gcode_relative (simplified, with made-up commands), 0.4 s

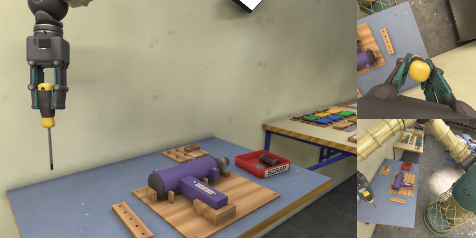R 873 -224 285, -10 21 -97, 92 40 -1, 31. Base. Camera 344 240 411, 38 -89 -25, -92 -39 1

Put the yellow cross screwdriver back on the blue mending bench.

G91 G1 X0.1 Y0.0 Z-12.6 A0.0 B-0.1 C0.2 S22.3
